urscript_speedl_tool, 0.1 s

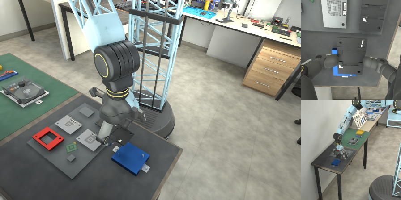R -53 490 380, 1 100 2, 52 -2 85, 48, tips 0 -36 160, 30 111 168, 0 34 162, -30 102 173. Camera 572, 7 65 75, 99 -11 0

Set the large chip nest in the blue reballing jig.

speedl(in_tool([-0.195, -0.044, 0.043, 0.00, 0.00, 0.00]), a=5)
rq_move(201)
set_thumb([0.000, 0.000, 0.000])
set_index([0.000, 0.000, 0.000])
set_middle([0.000, 0.000, 0.000])
set_ring([0.000, 0.000, 0.000])
